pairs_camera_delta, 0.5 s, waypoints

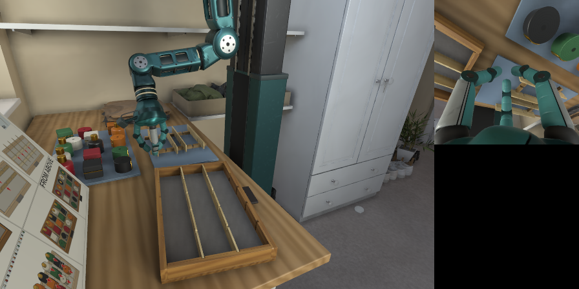R -199 11 784, -2 86 51, -38 -48 79, 21, tips 0 -19 153, 16 9 153, -16 9 153. Base. Camera 1179, 3 -91 -42

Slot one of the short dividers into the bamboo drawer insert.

position x=-5 y=-57 z=+124 rotation rx=-4.3 ry=+18.5 rz=+9.7 grip=+1 index index_x=+0 index_y=+0 index_z=+0 middle middle_x=+0 middle_y=+0 middle_z=+0 | base forward=+0 left=+0 turn_left=+0.0
